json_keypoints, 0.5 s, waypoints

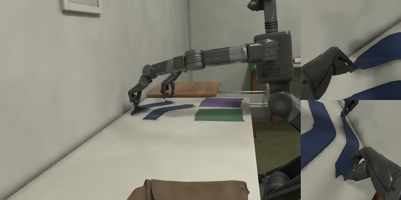R 654 -64 832, 0 0 -100, 71 70 0, 32, tips 10 19 127, 21 81 129, 5 51 104, -10 41 62, -21 40 56. L 742 229 834, -1 0 -100, -99 -15 1, 0, tips 15 -42 126, 17 -54 126, 6 -45 63, -10 -43 56, -22 -42 51. Base. Camera -72 1718 1227, 43 -88 -21, -90 -42 -7
{"right": {"points": [654.5, -63.8, 951.8, 635.8, -82.1, 831.8, 672.7, -45.6, 831.7], "thumb": [9.7, 19.1, 127.1], "index": [20.6, 81.2, 129.1], "middle": [4.9, 50.8, 104.3], "ring": [-9.5, 41.0, 61.6], "little": [-21.0, 40.1, 55.6]}, "left": {"points": [742.2, 229.3, 954.2, 731.6, 227.8, 834.2, 751.4, 230.9, 834.1], "thumb": [14.8, -41.9, 125.7], "index": [16.6, -54.5, 126.5], "middle": [6.3, -45.4, 63.1], "ring": [-10.1, -42.6, 55.7], "little": [-22.0, -42.0, 51.2]}, "base": [0.0, 0.0, 0.000]}

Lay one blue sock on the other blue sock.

{"right": {"points": [654.6, -63.8, 951.6, 613.1, -104.6, 831.7, 695.6, -22.9, 831.5], "thumb": [14.2, -13.6, 122.8], "index": [24.6, 106.2, 123.9], "middle": [6.4, 106.6, 125.1], "ring": [-10.5, 41.0, 64.6], "little": [-21.3, 39.1, 58.7]}, "left": {"points": [742.1, 229.3, 954.0, 731.5, 227.9, 834.1, 751.3, 230.9, 833.9], "thumb": [19.9, -83.7, 105.1], "index": [23.6, -16.8, 105.2], "middle": [6.4, -45.4, 62.7], "ring": [-10.3, -42.8, 55.3], "little": [-21.6, -41.9, 51.3]}}
